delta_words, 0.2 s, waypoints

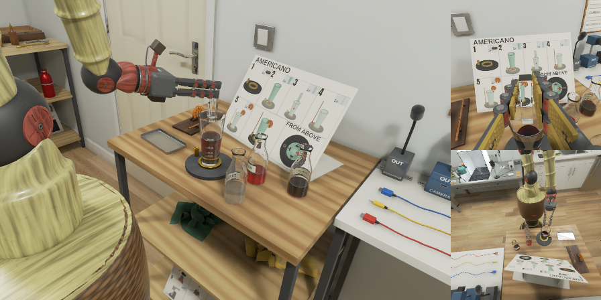R -25 280 806, 82 23 52, 53 0 -85, 21. Base. Camera 535, 3 50 86, 100 -6 0

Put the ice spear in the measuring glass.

R right 11 down 58 away 7 tipnear 4 tipleft 7 close 21 B500500500
